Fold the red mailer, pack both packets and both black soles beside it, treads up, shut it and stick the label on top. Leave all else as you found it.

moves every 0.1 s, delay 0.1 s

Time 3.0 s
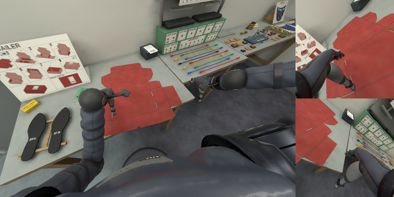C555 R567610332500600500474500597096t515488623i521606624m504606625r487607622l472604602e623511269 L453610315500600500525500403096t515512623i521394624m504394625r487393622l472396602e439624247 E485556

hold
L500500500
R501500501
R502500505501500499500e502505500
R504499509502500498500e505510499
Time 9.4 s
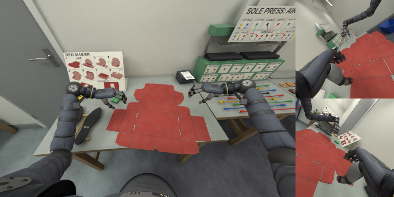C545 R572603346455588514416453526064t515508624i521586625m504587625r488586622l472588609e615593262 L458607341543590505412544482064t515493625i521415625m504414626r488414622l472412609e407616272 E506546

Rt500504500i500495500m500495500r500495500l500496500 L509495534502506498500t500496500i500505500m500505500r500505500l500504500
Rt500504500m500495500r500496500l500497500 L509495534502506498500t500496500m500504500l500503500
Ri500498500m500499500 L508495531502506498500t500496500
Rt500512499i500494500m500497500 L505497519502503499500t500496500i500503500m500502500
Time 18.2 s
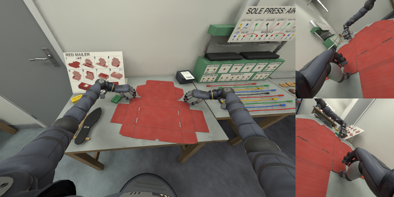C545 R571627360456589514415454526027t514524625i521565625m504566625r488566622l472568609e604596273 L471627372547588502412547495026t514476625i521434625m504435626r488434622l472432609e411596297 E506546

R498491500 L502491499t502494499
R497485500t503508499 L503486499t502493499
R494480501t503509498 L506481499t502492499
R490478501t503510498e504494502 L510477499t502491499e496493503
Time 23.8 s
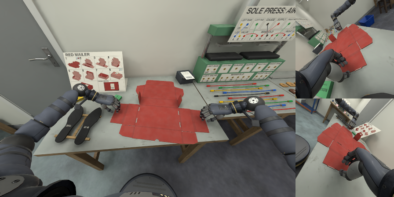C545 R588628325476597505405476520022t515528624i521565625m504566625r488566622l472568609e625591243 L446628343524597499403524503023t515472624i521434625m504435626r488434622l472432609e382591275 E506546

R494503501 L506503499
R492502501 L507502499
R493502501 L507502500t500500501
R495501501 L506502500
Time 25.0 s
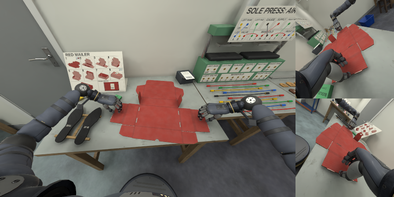C545 R585626325477597505405476520026t515524625i521565625m504566625r488566622l472568609e624592244 L449626342524597499403524503027t515476625i521434625m504435626r488434622l472432609e383591275 E506546

R493480501t501509498 L508480499t501490498
R494486501t501511497 L506487499t501489497
Rt501512497 Lt502487497
R497499500t501513497 L503499500t502487497
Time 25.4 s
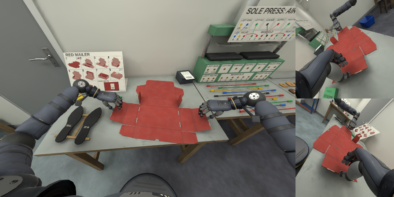C545 R583620326477597505405477520027t515524625i521565625m504566625r488566622l472568609e625590245 L450620342523597499403523503026t514476625i521434625m504435626r488434622l472432609e382589277 E506546

Lt502487497
R497500500t502514497 Lt502486497
hold
R496499500t502515497 L504499499t502485496
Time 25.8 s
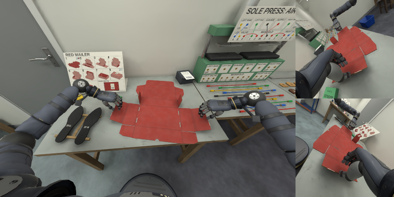C545 R583619326477597505405477520026t515524625i521565625m504566625r488566622l472568609e625590245 L450619342523597499403523503026t515475625i521434625m504435626r488434622l472432609e383589277 E506546

R490492501t502515497 L510492499t502485496
R483484503t502516496 L517484499500501499500t502485496
R476482503 L524482499t502485496
R475486503t502516496 L525486498
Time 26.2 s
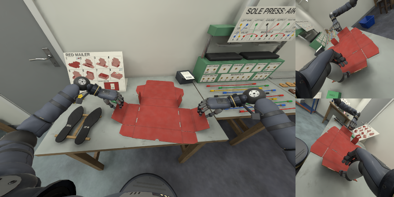C545 R580615326477597505405477520024t515527625i521565625m504566625r488566622l472568609e625589247 L454615342523597499403523504023t515473624i521434625m504435626r488434622l472432609e383589279 E506546

R489497502 L511497500
R507509500 L493508502e496499496
R516514498t501503500e504498492 L483514502t500498500
R518516498t500498501 L482515502t499502502
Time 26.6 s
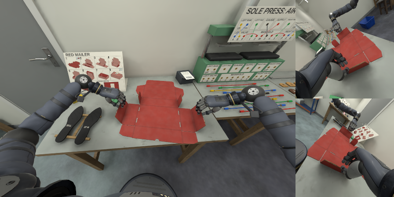C545 R578613327477597505405476520010t516541621i521565625m504566625r488566622l472568609e624589248 L456613342523597499403523504011t517460621i521434625m504435626r488434622l472432609e384588281 E506546

R521512498t500495502 L480511503t499504502
R522505496t500495502 L478504501t499504502
R511498478t499493502 L484498481t499506501
R496497457t499493501 L494498457t499507501
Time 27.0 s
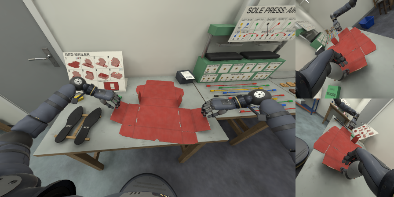C545 R587616324476597505405476520016t516535623i521565625m504566625r488566622l472568609e626588244 L447616341524597499403524504016t516465623i521434625m504435626r488434622l472432609e381587276 E506546

R485498446t500495501 L502498444
R481499448 L507499445
R475503465t500498500e511474471 L516504461e485482477
R470507484 L525507478t500501500
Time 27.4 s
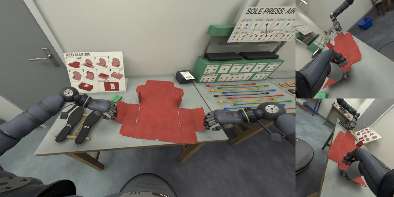C545 R580616304477597506405476520022t515529624i521565625m504566625r488566622l472568609e633579226 L448616320524597500403524504022t515471624i521434625m504435626r488434622l472432609e370580262 E506546

R470510495 L528510489
R472512499 L528512492
R478518499 L521518494
R486524499 L513524496
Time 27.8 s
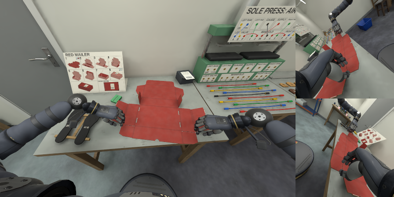C545 R567621301476597505405476520023t515528624i521565625m504566625r488566622l472568609e633579224 L460621314524597499403524504022t515472624i521434625m504435626r488434622l472432609e371582261 E506546

R493523500 L507523498
R497517500 L503517499
R496509500 L503509500
R494503500 L505503500
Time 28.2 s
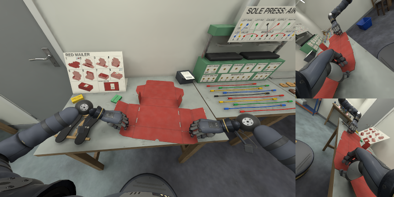C545 R565629301476597505405476520022t515528624i521565625m504566625r488566622l472568609e630586225 L463629314524597499403524504022t515471624i521434625m504435626r488434622l472432609e374588261 E506546

R493502501 L507502499
R493502501 L508502500t501500501
R494501501 L506502500
Rt501503500 L504501500
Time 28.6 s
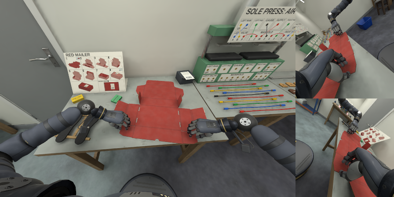C545 R562629301477597505405476520026t514524624i521565625m504566625r488566622l472568609e630587226 L465629314523597499403523504026t515475625i521434625m504435626r488434622l472432609e375589263 E506546

R498501501t501505500 L502501499t501496500
R499500500t501507500 L502500499t501494499
R499498500t501508499 L501499500t501493499
R499496500t501509499 L501497500t501492499
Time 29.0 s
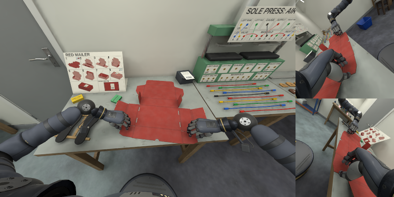C545 R562628301477597505405476520027t515524625i521565625m504566625r488566622l472568609e630587226 L465628313523597499403523504027t514476625i521434625m504435626r488434622l472432609e375589263 E506546

R498491500t501509499 L502491500
R497486500t501510498 L503486499t501491498
R495481500t501511498 L505481499t502490498
R491478500 L509478498t502489497
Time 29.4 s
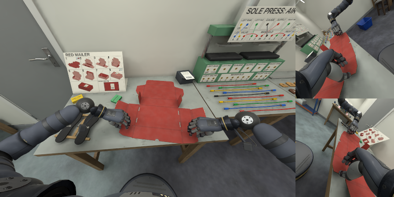C545 R562624301477597505405476520026t515524625i521565625m504566625r488566622l472568609e630586226 L465624313523597499403523504027t514476625i521434625m504435626r488434622l472432609e375588263 E506546

R486477501t501512497 L514477498t502488497
R482478502t502513497 L518477498t502487497
R478481502t502514497 L522480497t502485497
R477484503 L523484497t503485497
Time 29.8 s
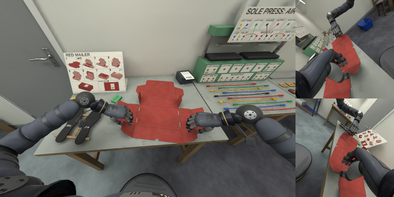C545 R556614302477597505405477520026t514525625i521565625m504566625r488566622l472568609e630585230 L471614313523597499403523504027t514476625i521434625m504435626r488434622l472432609e376588268 E506546

R490487501500500504500t502514496 L510487499500500496500t503485497
R509490499500500506500t502512497 L491490501499500494500t503488497
R527501497501500508500t500499500 L473502502499500492500t500501500
R535518495502500509500t499492502 L464518502500500491500t498508502
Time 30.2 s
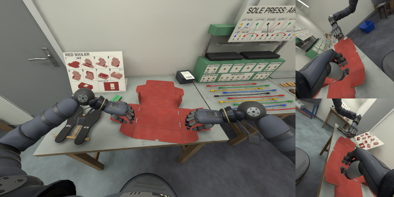C545 R555609302472596506406472520012t516538622i521565625m504566625r488566622l472568609e630585231 L472609312528596499404528504012t517461622i521434625m504435626r488434622l472432609e377588269 E506546

R532534495502500510500t499491502 L468534503500500490500t498510503
R523540497502500510500t499494501 L477540504500500490500
R513529499t500497501 L487529502500500494500
R504512500 L495511501t500501500
